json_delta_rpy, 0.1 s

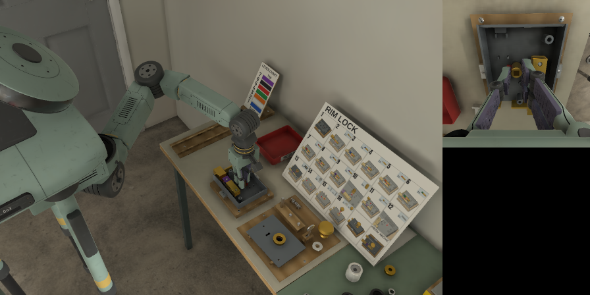R 619 -177 60, 0 -1 -100, -99 12 0, 17. Base. Camera 21 -814 1106, 43 55 -72, 77 -63 -1

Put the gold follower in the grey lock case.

{"arm": {"grip": 0.26}}
